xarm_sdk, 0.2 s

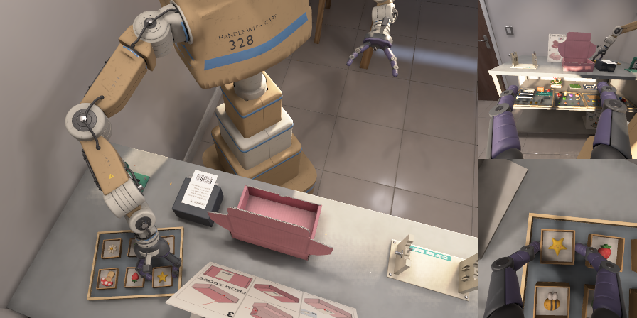R 479 -575 22, 40 -19 -90, -42 -91 0, 56, tips 0 -36 146, 0 36 147. L 273 309 150, 67 -74 -7, -74 -67 8, 126, tips 0 75 146, 0 -74 147. Base. Camera 812 -401 1060, -46 17 -87, 49 87 -9
right.set_servo_cartesian([479.2, -575.1, 22.3, 179.8, -26.0, -24.6])
right.set_gripper_position(375)
right.move_thumb(0.0, -35.8, 146.4)
right.move_index(0.0, 36.4, 146.7)
left.set_servo_cartesian([273.4, 309.4, 150.1, 130.1, -83.7, 2.0])
left.set_gripper_position(850)
left.move_thumb(0.0, 74.6, 146.0)
left.move_index(0.0, -74.1, 146.5)
base.move(0.0, 0.0, 0.0)

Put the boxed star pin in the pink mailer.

right.set_servo_cartesian([479.2, -575.3, 21.5, 179.8, -26.0, -24.6])
right.set_gripper_position(248)
right.move_thumb(0.0, -23.5, 143.5)
right.move_index(0.0, 19.6, 143.3)
left.set_servo_cartesian([273.3, 309.3, 150.2, 130.0, -83.8, 2.1])
